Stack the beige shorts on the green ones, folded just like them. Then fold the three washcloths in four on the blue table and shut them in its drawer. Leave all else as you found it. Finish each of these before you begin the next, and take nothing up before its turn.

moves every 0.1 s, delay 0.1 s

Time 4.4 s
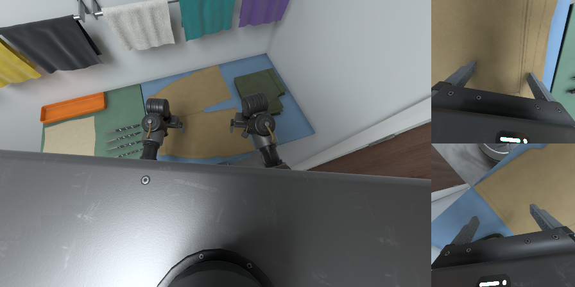C569 R534670329500600500400500508110e557638258 L442689340500600500400500508110e436640262 E504568

hold
E507490
E523464
E545430
E563401
E571389
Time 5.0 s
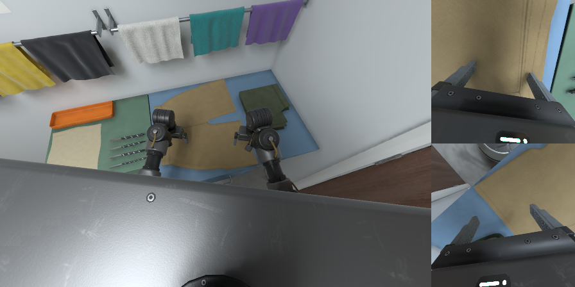C563 R541672325500600500401500515110e558640252 L449691341500600500401500515110e439642265 E508562

E565398
E546428
hold
hold
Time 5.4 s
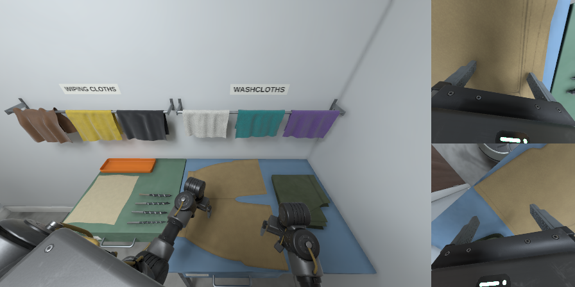C538 R564681306500600500408500540110e562649231 L480700346500600500409500540110e450651275 E524538

hold
hold
hold
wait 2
E488507
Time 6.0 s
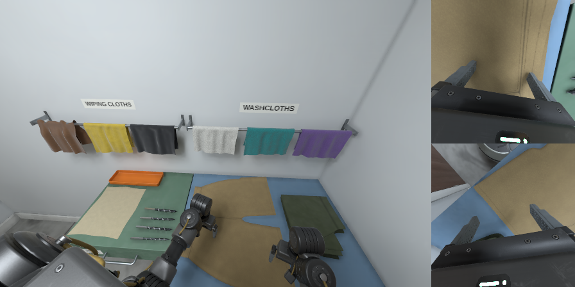C535 R567683303500600500410500544110e562651229 L485701346500600500410500544110e452652276 E526534

E462523
E431543
E410556
E410556
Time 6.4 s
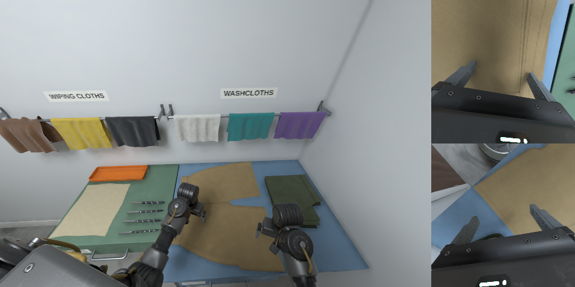C541 R553680313500600500404500528110e561648239 L466699343500600500404500529110e444650268 E516540

E433542
hold
hold
hold
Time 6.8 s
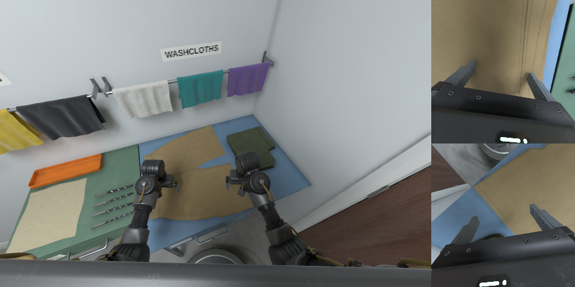C551 R528676326500600500400500502110e555644257 L435695331500600500400500502110e435646254 E501550

hold
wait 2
R501495501502503501500 L501491501502498499500
R501490502504505502500 L502484503504496498500
R501491502 L502485503504496498500
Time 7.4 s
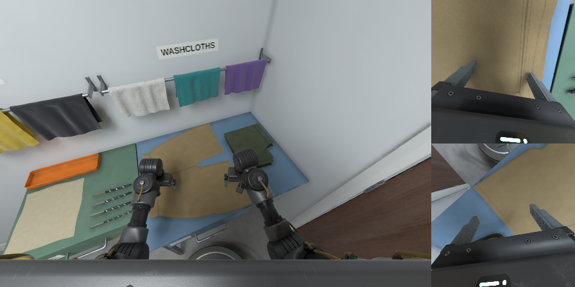C551 R527676327500600501400500501110e555644257 L434694330500600500400500500110e435646253 E500550

Le508500500
L500498500e509500501
R500500501500500500494 L500500500500500500494e510499503
R501494502502503502500 L501490502502496499500e512499501
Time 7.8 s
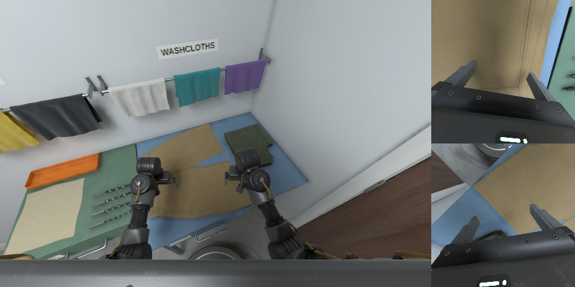C551 R527673327498600504400498505110e555644257 L435690331502600504400502497110e437646252 E500550

R502485504506509504490 L503475505506491497490
R502478506509513506500 L506462507509487495500
R503476507510515507497 L506460507510485494497
R503477507509516508500 L506463507509485493500
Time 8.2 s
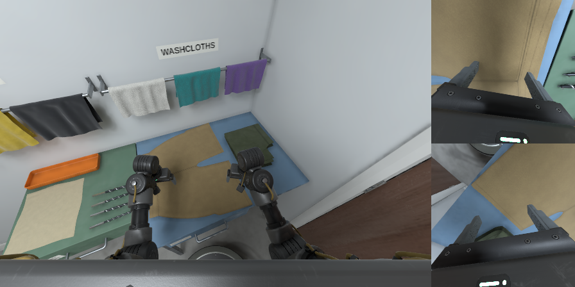C551 R528669329495599510401493514100e556645256 L436683333505599511401506488100e443646252 E500550

R503480507508516508500 L505466508509484493500
R502485505506512506500 L503475507507488495500
L502486504503493497500e498500499
Le490502498
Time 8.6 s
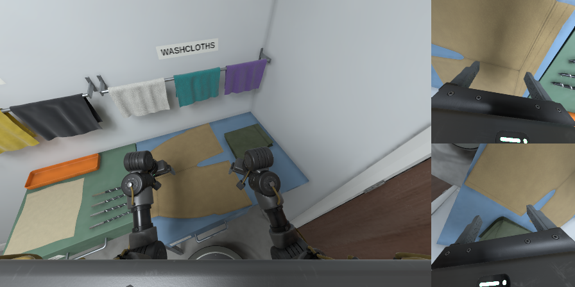C551 R529661331488597522407482531097e557645254 L438670335510597523406517470097e449645252 E500550

R500497501501503501496 L501496501501497499496e489502498
R501491504503508504500 L502488503504492496500e495502498
R502485505505513507493 L504478505506487493493
R503484506506514509500 L505474506507485491500
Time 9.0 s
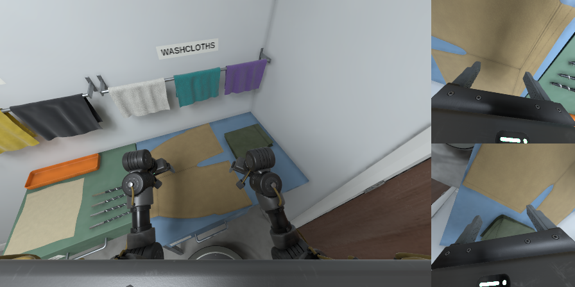C551 R529660332487596525409479536093e557645254 L438667336511596526408520465093e446646252 E500550

R503485505506515510497 L505476506506485491497
R502486506506515510500 L505479507506485491500e504499501
R502486505505515510500 L504481507506484491500e500500501
R501487505504515510500 L503482506505484490500
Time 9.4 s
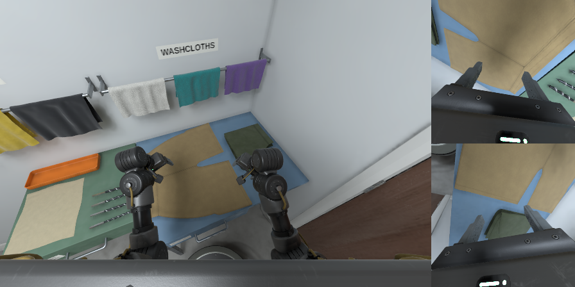C551 R530654334481592535421465550087e556646252 L440658339516592536420533450087e449645253 E500550

R501488505504515510495 L503483505504484490495e500500501
R502488505504515510500 L504483506504484489500e496500501
R503489505503514510500 L504485505504485490500e495500500
R502490505503514511500 L503486505504485489500e500500500
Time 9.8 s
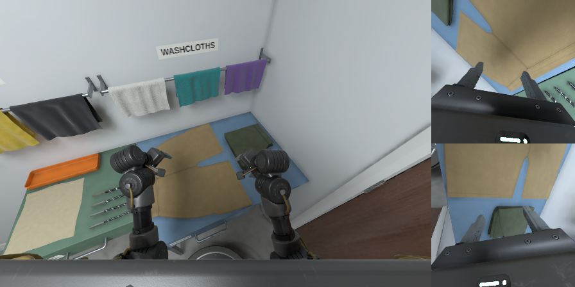C551 R531649336478587544437452562082e555646250 L441652341519587545437546437082e449645253 E500550

R501491504502514511495 L504487505503485489495e503499501
R501491504502514511500 L503488505503485488500e503499501
R502491504502514511500 L504488505503485488500e501500501
R502492504502513511500 L503489504503485488500e497500501
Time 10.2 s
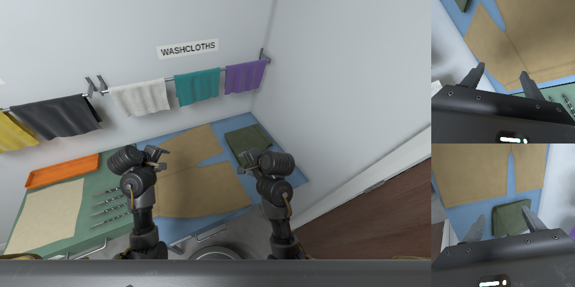C551 R531645338474582551457443570077e553646248 L443647343521582553458557429077e449645253 E500550

R502492504502513511496 L503490504502485488496e498500501
R501492504502513511500 L502490504502486488500e502499502
R501493504502513511500e497500497 L503491504502486487500e503499503
R502493504501513512500e501500499 L504492505502486487500e501499503
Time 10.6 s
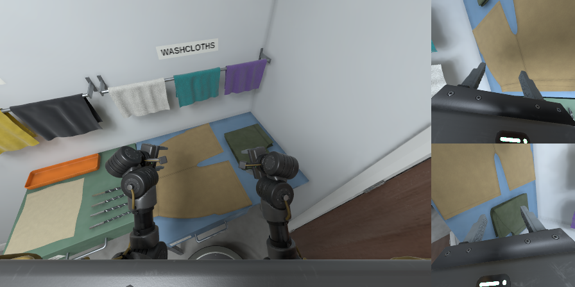C551 R532642339472577558479436574073e548646246 L444643344523577560482564425073e449645254 E500550

R502494504501512511497e502500500 L503493504501487488497e499499503
R502495503501509509500e499500500 L503494503501490490500e499500503
R500497502501506506500e499500500 L501496502501493493500
R500498501500503503500
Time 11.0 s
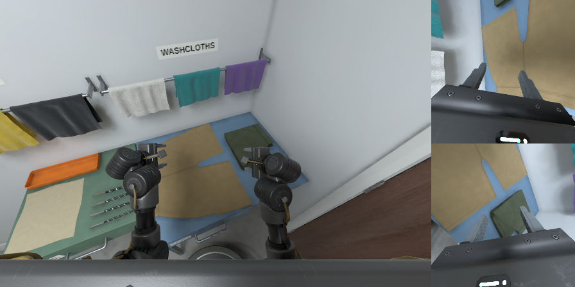C551 R532640340470572563499434575070e547646245 L445640346524572565505566425070e449644255 E500550

R500499500
hold
hold
hold
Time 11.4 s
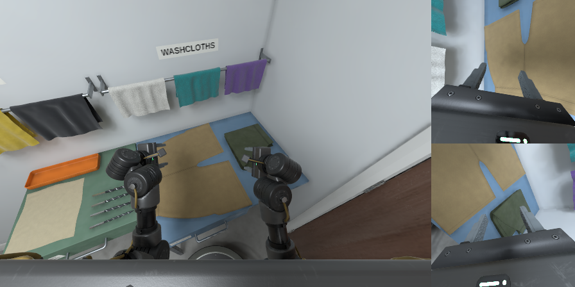C551 R533640341470571564503434575070e548646246 L445640346525571566509567426070e450644255 E500550

Le491501501
Le485502502
hold
hold
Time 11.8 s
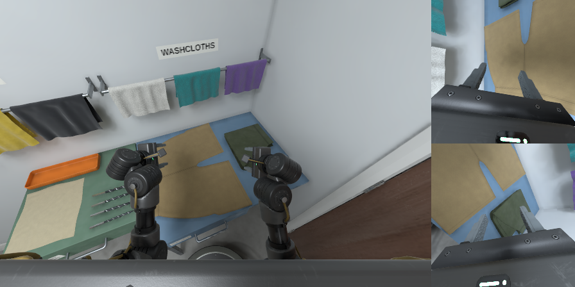C551 R533640341470571564503434575070e548646246 L445640346524571566509567426070e447645255 E500550

hold
hold
hold
Re512501504
Re520502507
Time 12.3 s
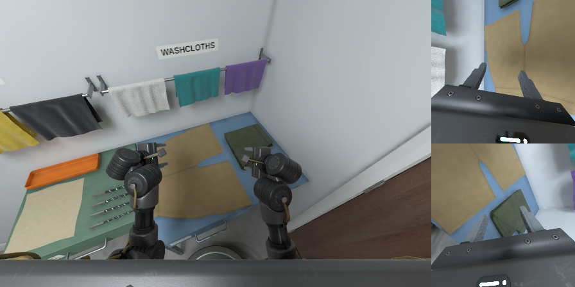C551 R532640341470571564503434575070e549646246 L445640346525571566509567426070e446645256 E500550

hold
hold
hold
hold
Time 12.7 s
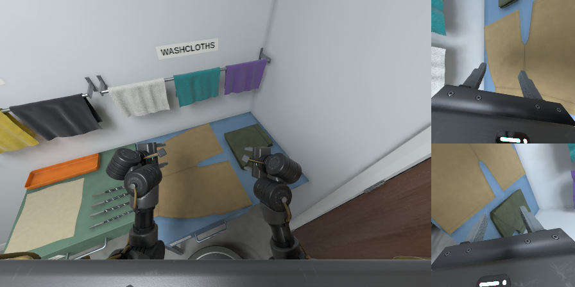C551 R532640341470571564503434575070e553646247 L445639346525571566509566426070e446645255 E500550

B500500498
B500500489
B500500474
L502499500 B500500458
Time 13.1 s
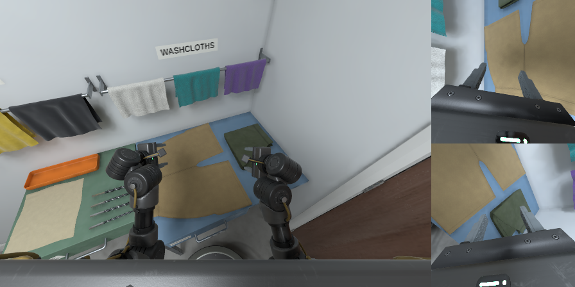C551 R533639341470571564503434575070e554646247 L445640346525571566509567426070e446645256 E500550

R502500500 B500500444
L502500501 B500500433
B500500428
R501499499 L501500500 B500500426
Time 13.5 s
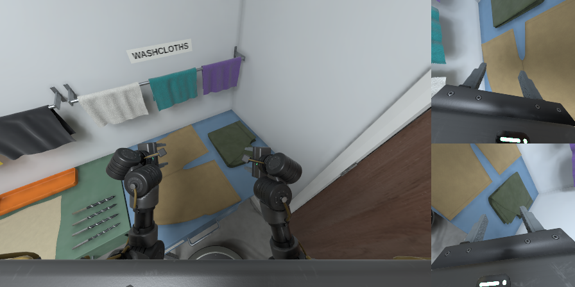C551 R533640341470571564503434575070e554646247 L445639346525571566509566426070e446645255 E500550

B500500428
B500500434
B500500444
R499500500 B500500458
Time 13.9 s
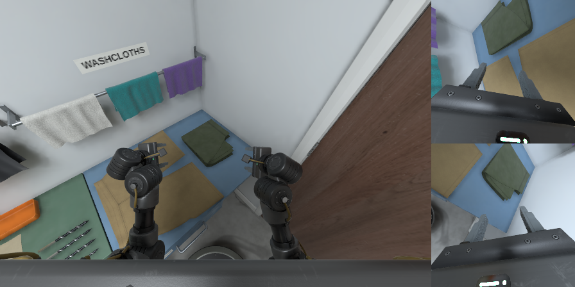C551 R533639340470571564503434575070e553646247 L445639346525571566509566426070e446645255 E500550

B500500474
R498500501 L498500500 B502500490
R498500501 L497500499 B512500499
B527500502
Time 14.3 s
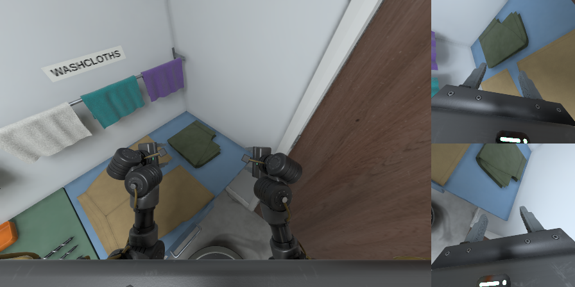C551 R533639341470571564503434575070e553646248 L445639346524571566509567426070e446645256 E500550

B542500501
B552500501
B555500500
B552500500
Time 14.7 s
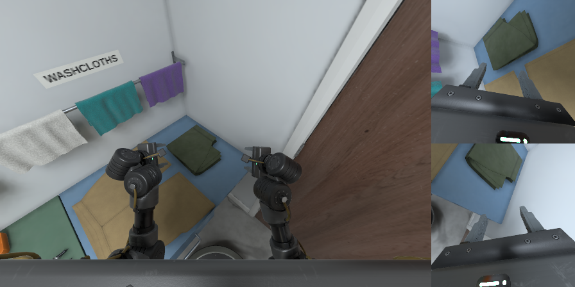C551 R533639341470571564503434575070e554646248 L445639346525571567509567426070e446645256 E500550

B540500500
B525500500
hold
hold
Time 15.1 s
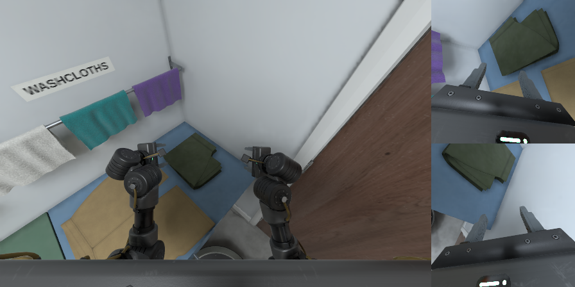C551 R533640340470571564503434575070e554646246 L445640346525571566509566426070e446645254 E500550

R500498496
hold
hold
hold
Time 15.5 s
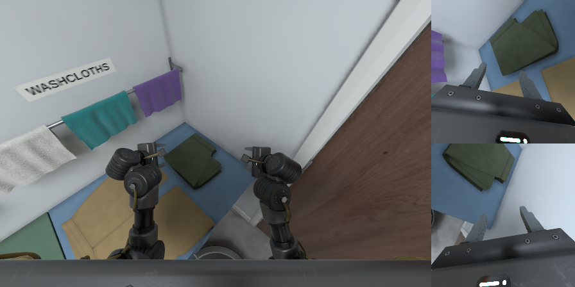C551 R532639341470571564503434575070e554646248 L445639346525571567509567426070e446645256 E500550

hold
hold
hold
B500500505
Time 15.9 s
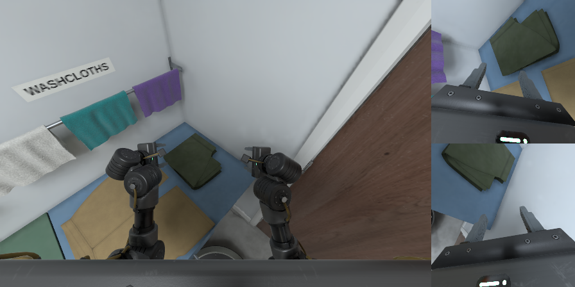C551 R532639341470571564503434575070e554646248 L445639346525571566509567426070e446645256 E500550

B500500514
B500500526
L498500499 B500500536
R498499499 B500500546
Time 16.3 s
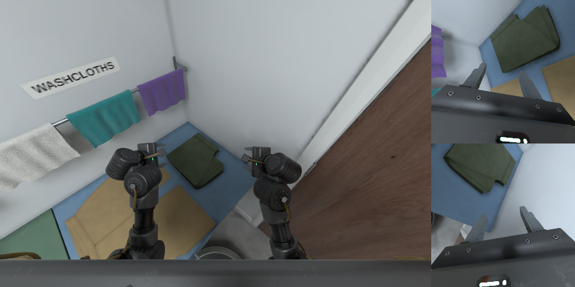C551 R532640341470571564503434575070e553646247 L445639346524571566509566426070e446645255 E500550

R498500500 B500500556
B500500564
L499500500 B500500570
B500500576
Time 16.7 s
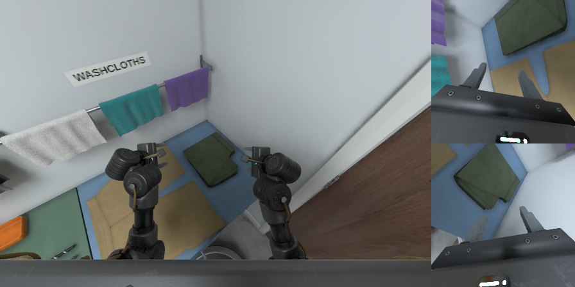C551 R532640341470571564503434575070e553646248 L445639346525571566509567426070e446645255 E500550

B500500580
B500500584
R499499500 B500500584
B500500583
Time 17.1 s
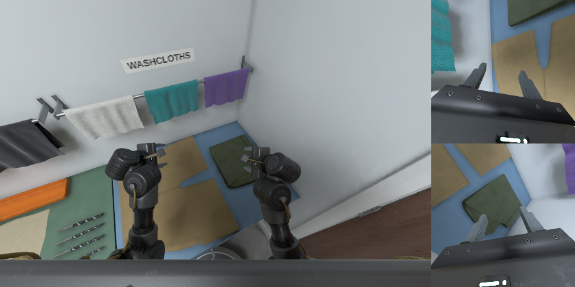C551 R532640341470571564503434575070e554646248 L444640346525571566509566426070e446645255 E500550

B500500582
B500500579
B500500573
B500500567
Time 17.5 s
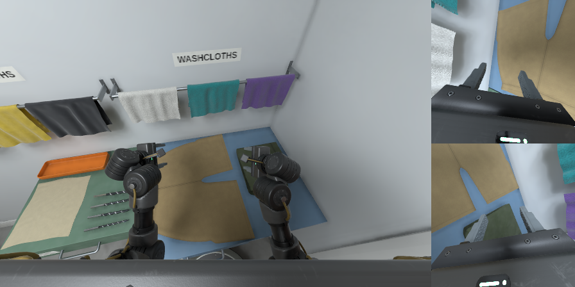C551 R532639341470571564503434575070e554646248 L444640346525571566509566426070e446645255 E500550

R501500499 B500500560
B500500550
L501500500 B500500540
R501500500 B500500530
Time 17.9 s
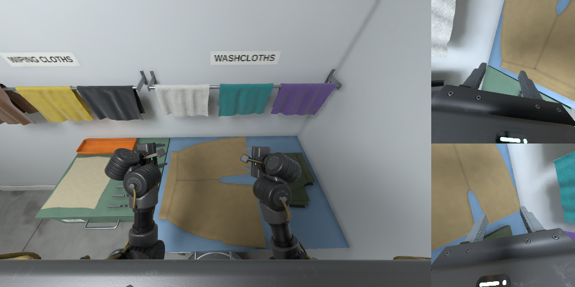C551 R532639341470571564503434575070e554646248 L444640346525571566509567426070e446645255 E500550

R501500500 L502500500 B500500519
R502500500
hold
hold
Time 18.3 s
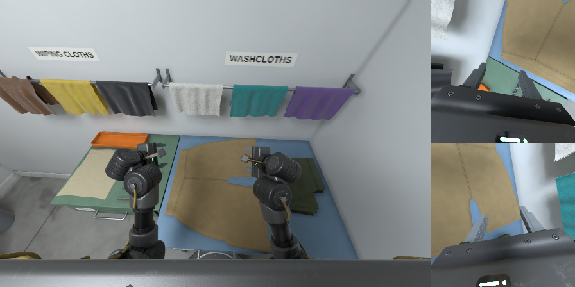C551 R532639341470571564503434575070e554646248 L445640346525571566509567426070e446645255 E500550

hold
L500500500
hold
hold
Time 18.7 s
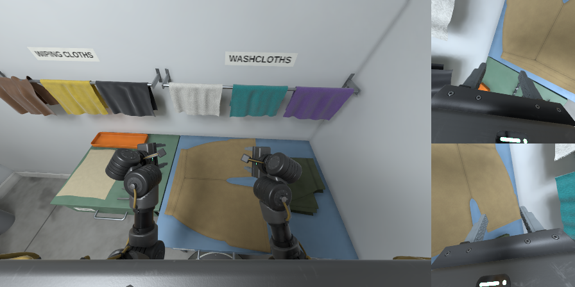C551 R532639341470571564503434575070e553646248 L445640346525571566509567426070e446645255 E500550

R500502500 L500501500
R500506500e500506500 L500506500e500506500
R500513500e501514500 L500513500e499514500
R500521500e501522500 L500521500e500522500
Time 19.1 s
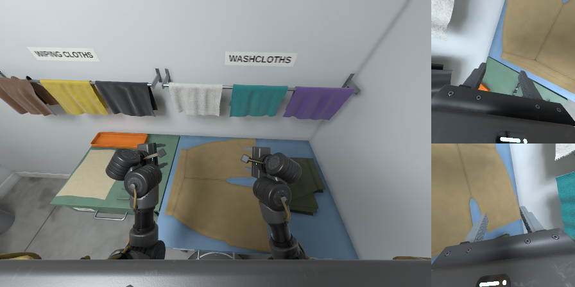C551 R532640341470571564503434575070e553646247 L445640346525571566509567426070e447645255 E500550

R500527500e495524498 L500527500e505524499
R500531500e488524495 L500531500e510523499
R500529500e492523497 L500529500e507523499
R501526500e497523499 L500525500e502523500
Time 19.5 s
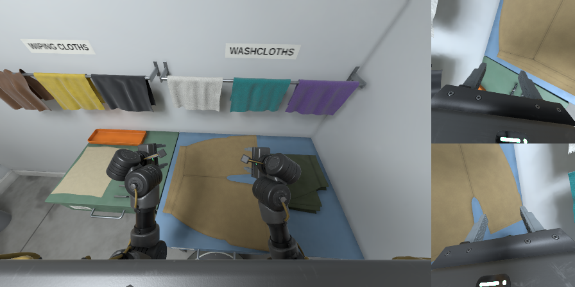C551 R532641341470571564503434575070e551646246 L445641346525571566509567426070e448645255 E500550

R500523500e501523500 L500523500e499523500
R500521500e503523501 L500522500e498523500
R500522500e503523501 L500522500e498523500
R501522500e503524501 L500521500e498524500
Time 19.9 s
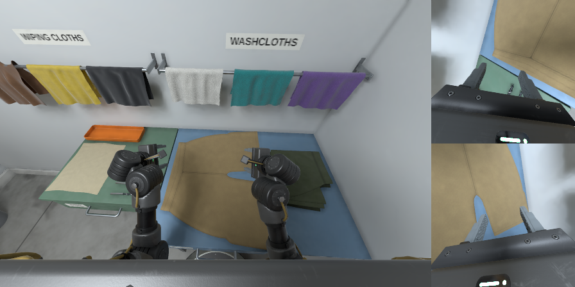C551 R532641341470571564503434575070e550646246 L445641346525571566509567426070e449644255 E500550

R500524500e499524500 L500523500e500524500
R500523500e501525500 L500524500e499525500
R500524500e500525500 L500525500e499525500
R500522500e506525502 L500522500e495525500
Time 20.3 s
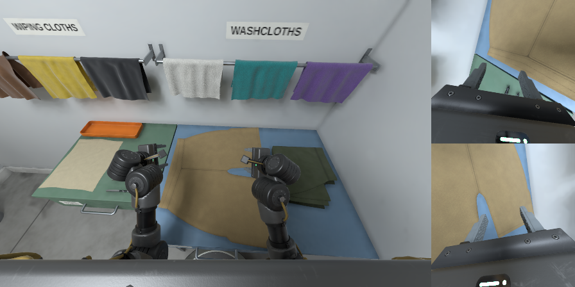C551 R532641341470571564503434575070e550646246 L445641346525571566509567426070e449644255 E500550

R500517500e511524505 L500517500e490524501
R500509500e511516504 L500509500e491516501
hold
hold
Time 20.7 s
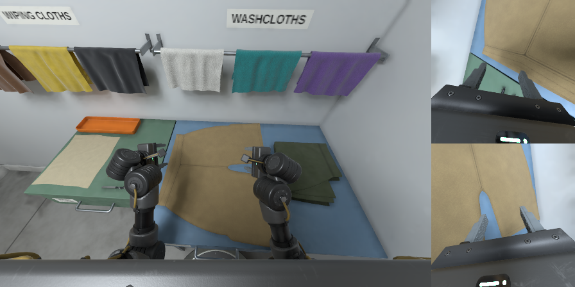C551 R533639341471571564503434575070e554646248 L445640346524571566509566426070e446645255 E500550

hold
hold
hold
hold
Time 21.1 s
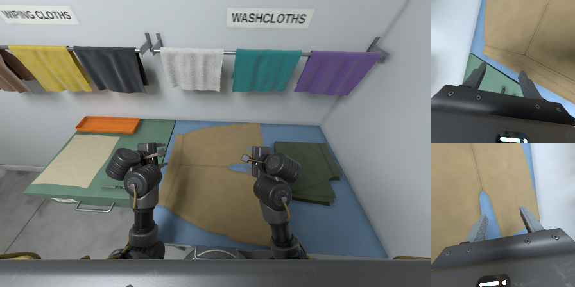C551 R532639341470571564503434575070e554646248 L445639346525571566509567426070e446645255 E500550

L499499503501501502500
L497496509502502506500
L495492519505504512500e490498510
L493488529507506519500e486497514
L493482539511509525500e483496519
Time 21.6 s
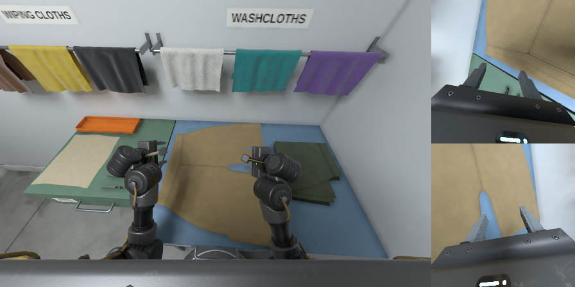C551 R532639341470571564503434575070e553646248 L444638349521570568502569428070e444645257 E500550

L495473547514511530500e477494524
L501466554518514534500e473492528
L509460558521518537500e470488530
L520458559523522540500e469486532
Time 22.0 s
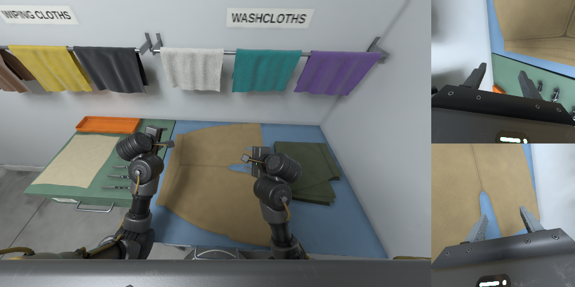C551 R532639341470571564503434575070e553646248 L442629366506563577467574442070e435642266 E500550

L532458557524526540500e467482533
L544464552524530540500e465478533
L552477543522534539500e462475532
L554494532518537537500e460472529
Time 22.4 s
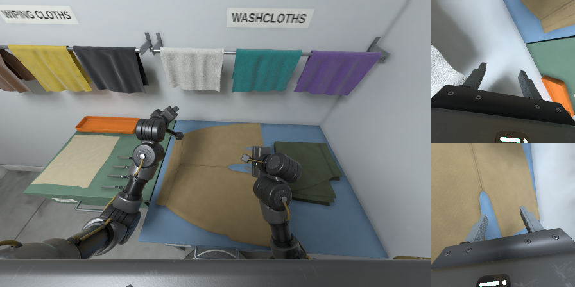C551 R532639341470571564503434575070e554646248 L452614388505540591419555480070e422635279 E500550

L549513520513539534500e459469527
L538531507506539531500e458467525
L524546496499538529500e458465522
L506554487493535525500e461464519
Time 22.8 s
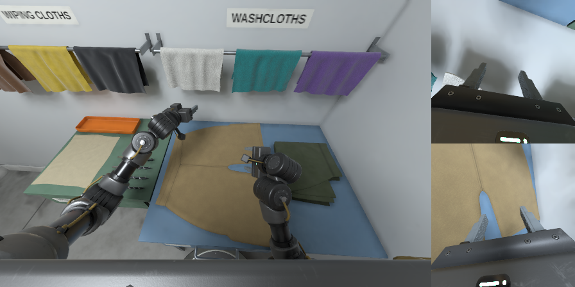C551 R532640341470571564503434575070e553646248 L470617397533532589406513530070e407624290 E500550

L490557480489531522500e464464516
L476556475485527519500e467466512
L467550472483521515500e471469510
L463541472483516512500e476473507
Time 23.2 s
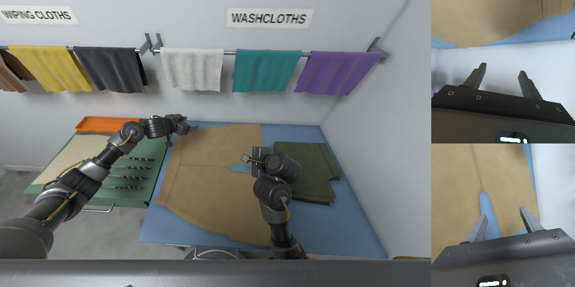C551 R532640341470571564503434575070e553646248 L469637391552553566425493565070e394612296 E500550

L465532473485512509500e480477505
L471522478488509507500
L478514484491506505500
L488507492494503503500
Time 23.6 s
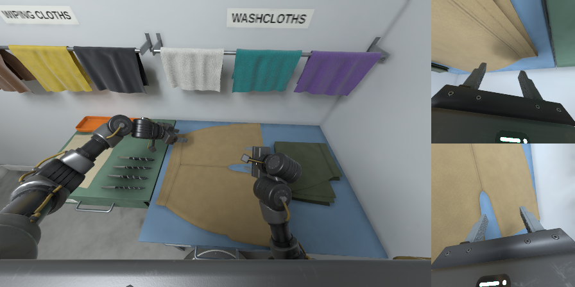C551 R532640341470571564503434575070e553646248 L456650381554571545438497578070e386603298 E500550

hold
hold
hold
hold
